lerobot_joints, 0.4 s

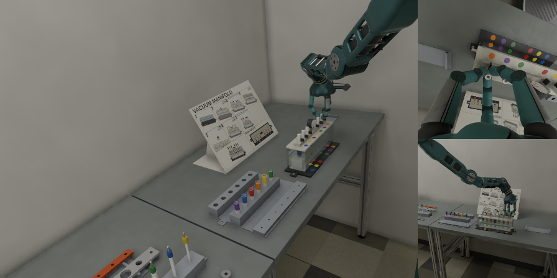R joints 15 43 41 -37 -66 -110, 600 -196 146, 2 1 -100, -27 96 1, 6, tips 0 -10 153, 11 6 152, -10 6 153. Torso joints 828. Base. Camera -405 653 674, 86 -29 -41, -38 -91 -15
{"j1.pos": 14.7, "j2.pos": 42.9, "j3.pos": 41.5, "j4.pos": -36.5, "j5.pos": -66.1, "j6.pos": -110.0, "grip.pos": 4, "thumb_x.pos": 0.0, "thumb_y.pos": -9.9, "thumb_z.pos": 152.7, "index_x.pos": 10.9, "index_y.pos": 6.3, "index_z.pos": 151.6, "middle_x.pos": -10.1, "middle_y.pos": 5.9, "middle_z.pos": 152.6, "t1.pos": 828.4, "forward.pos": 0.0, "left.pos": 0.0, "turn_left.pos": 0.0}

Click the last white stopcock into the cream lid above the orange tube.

{"j1.pos": 14.7, "j2.pos": 45.1, "j3.pos": 34.1, "j4.pos": -37.9, "j5.pos": -62.2, "j6.pos": -106.7, "grip.pos": 0, "thumb_x.pos": -1.0, "thumb_y.pos": 3.2, "thumb_z.pos": 145.6, "index_x.pos": -4.6, "index_y.pos": 0.3, "index_z.pos": 143.5, "middle_x.pos": 6.3, "middle_y.pos": -5.6, "middle_z.pos": 141.1, "t1.pos": 828.0, "forward.pos": -0.2, "left.pos": 0.0, "turn_left.pos": 0.0}
